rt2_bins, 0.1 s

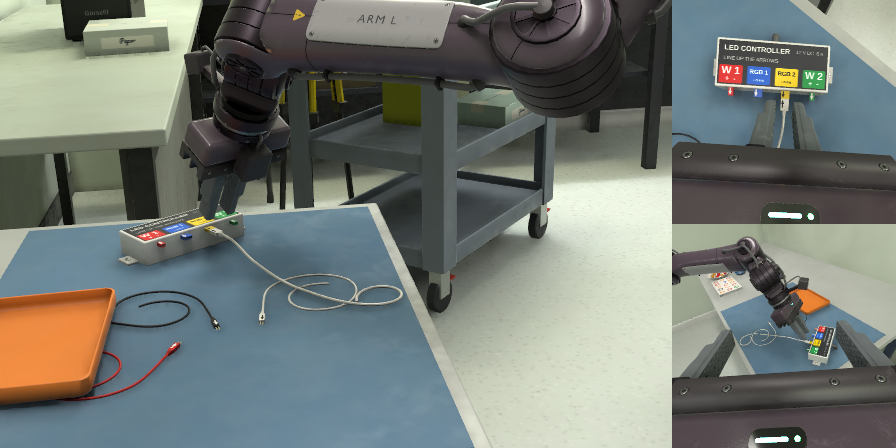R 462 -181 296, 37 89 -26, 92 -40 -4, 110. L 600 33 62, 33 -37 -87, -75 -66 0, 18. Camera 428 1053 400, 3 -94 -34, -100 -2 -4

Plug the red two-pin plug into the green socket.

0 128 128 128 128 128 128 0 128 143 132 127 128 119 214
